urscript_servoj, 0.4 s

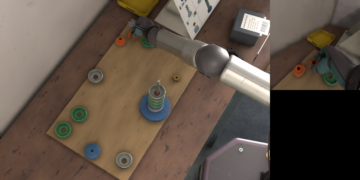R joints 17 83 -27 55 -27 8 114, 693 -407 40, 49 0 -87, 0 -100 0, 5, tips 15 31 124, 16 58 125, 6 44 68, -10 40 60, -21 40 54. Torso joints 787. Camera 515 514 1500, 7 -41 -91, -98 -20 1
servoj([0.2970, 1.4528, -0.4728, 0.9548, -0.4747, 0.1396, 1.9939])
rq_move(242)
set_thumb([0.015, 0.031, 0.124])
set_index([0.016, 0.058, 0.125])
set_middle([0.006, 0.044, 0.068])
set_ring([-0.010, 0.040, 0.060])
set_little([-0.021, 0.040, 0.054])
set_torso([0.787])

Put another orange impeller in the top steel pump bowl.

servoj([0.2266, 1.2285, -0.4762, 1.2175, -0.4891, 0.0719, 1.9350])
rq_move(255)
set_thumb([0.015, 0.042, 0.121])
set_index([0.017, 0.048, 0.122])
set_middle([0.006, 0.044, 0.064])
set_ring([-0.010, 0.041, 0.057])
set_little([-0.021, 0.041, 0.051])
